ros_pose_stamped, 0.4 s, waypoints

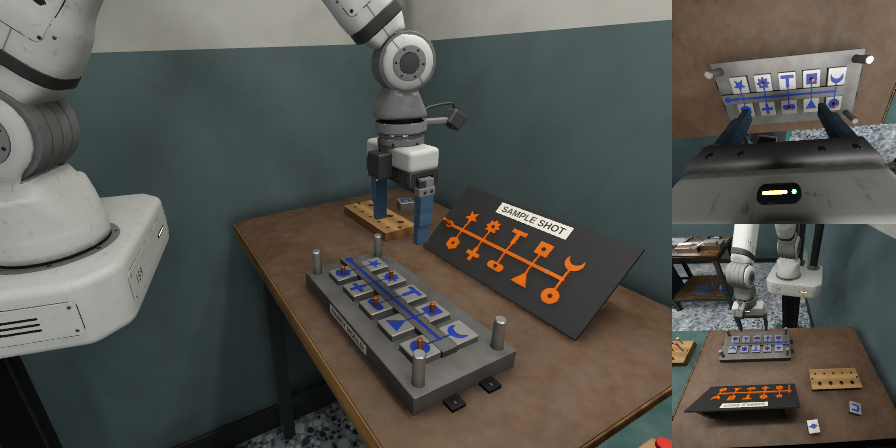R 552 -61 167, 1 1 -100, 24 -97 0, 96. Base. Camera 352 -566 400, 18 90 -40, 98 -22 -4
pose: {position: {x: 0.5519, y: -0.0609, z: 0.1672}, orientation: {x: -0.993, y: -0.119, z: -0.005, w: 0.003}}
gripper: {position: 0.0961}
base: {forward: 0.0000, left: 0.0000, turn_left: 0.000}

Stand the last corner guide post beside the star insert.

pose: {position: {x: 0.5514, y: -0.0693, z: 0.1668}, orientation: {x: -0.993, y: -0.118, z: -0.003, w: -0.001}}
gripper: {position: 0.1096}
base: {forward: -0.0006, left: 0.0000, turn_left: 0.001}
